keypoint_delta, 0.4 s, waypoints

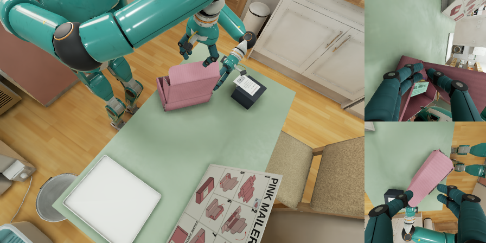R 90 407 423, 4 99 14, -86 -4 51, 48, tips 0 -33 145, 12 32 146, -12 32 146. L 210 620 484, -53 56 -64, -35 -83 -43, 8, tips 0 12 146, 12 -12 147, -12 -13 147. Base. Camera 717, 9 90 43, 99 -10 0

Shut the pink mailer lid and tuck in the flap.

R500501500496500502504500498t500500500i500500500m500500500 L467527445478481507481491506t500501500i500500500m500499500 B500500500
